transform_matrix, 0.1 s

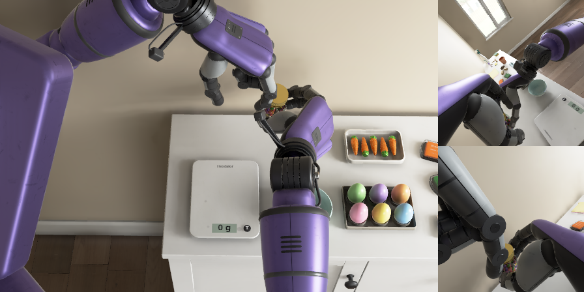R 870 126 127, 16 79 -59, 98 -20 0, 57, tips 25 42 217, 41 127 219, 11 124 218, -17 71 100, -38 72 91. L 749 138 254, -2 1 -100, -59 80 2, 43, tips 26 -34 217, 26 -130 219, 11 -76 130, -17 -70 116, -37 -68 105. Camera 105 -477 1405, 38 40 -83, 72 -69 -1
right matrix: 0.114 0.980 0.160 0.870 0.582 -0.197 0.789 0.126 0.805 0.003 -0.593 0.127; gripper: 0.057; thumb: 0.025 0.042 0.217; index: 0.041 0.127 0.219; middle: 0.011 0.124 0.218; ring: -0.017 0.071 0.100; little: -0.038 0.072 0.091
left matrix: -0.805 -0.593 -0.015 0.749 -0.593 0.805 0.008 0.138 0.007 0.015 -1.000 0.254; gripper: 0.043; thumb: 0.026 -0.034 0.217; index: 0.026 -0.130 0.219; middle: 0.011 -0.076 0.130; ring: -0.017 -0.070 0.116; little: -0.037 -0.068 0.105

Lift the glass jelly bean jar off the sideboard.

right matrix: 0.037 0.998 0.045 0.868 0.586 -0.059 0.808 0.081 0.809 -0.003 -0.587 0.135; gripper: 0.042; thumb: 0.028 0.065 0.212; index: 0.040 0.115 0.217; middle: 0.011 0.115 0.216; ring: -0.017 0.073 0.099; little: -0.037 0.072 0.090
left matrix: -0.867 -0.498 0.001 0.779 -0.498 0.867 -0.002 0.101 0.000 -0.002 -1.000 0.264; thumb: 0.027 -0.033 0.217
